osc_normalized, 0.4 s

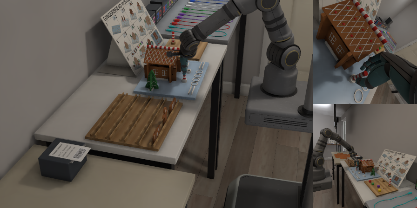R 450 36 906, 1 -3 -100, 26 -97 3, 22, tips 13 22 104, 18 56 105, 3 57 105. Base. Camera 104 1679 1734, 24 -83 -51, -96 -26 -2

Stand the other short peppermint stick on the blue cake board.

[-0.009, -0.142, 0.263, -0.002, 0.000, 0.048, 0.37, 0.000, 0.000, 0.000, 0.000, 0.000, 0.000, 0.000, 0.000, 0.000, 0.000, 0.000, 0.000]
